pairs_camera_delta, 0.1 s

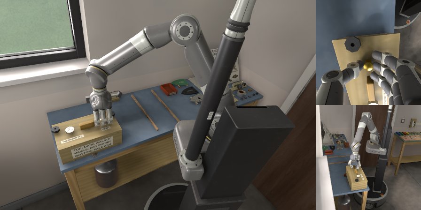R -282 71 1016, -11 77 63, 37 62 -69, 20, tips 0 -23 176, 30 17 177, 0 20 179, -30 17 177. Base. Camera 866, 11 -77 -63

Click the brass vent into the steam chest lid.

position x=+0 y=-1 z=-1 grip=+6 thumb thumb_x=+0 thumb_y=-4 thumb_z=-1 index index_x=+0 index_y=+5 index_z=+0 middle middle_x=+0 middle_y=+4 middle_z=-1 ring ring_x=+0 ring_y=+5 ring_z=+0 | base forward=+0 left=+0 turn_left=+0.0
